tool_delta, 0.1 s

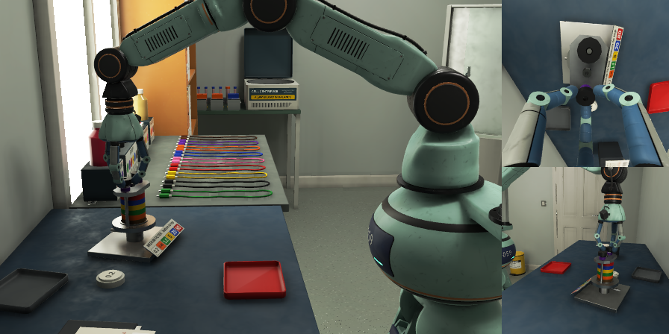R -281 343 1157, 0 100 1, 78 0 -63, 26, tips 0 -22 147, 19 11 147, -16 11 147. Base. Camera 516, 0 26 96, 100 0 0

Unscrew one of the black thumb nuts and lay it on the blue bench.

R500500500500500513509t500495499i505503499m494503499 B500500500
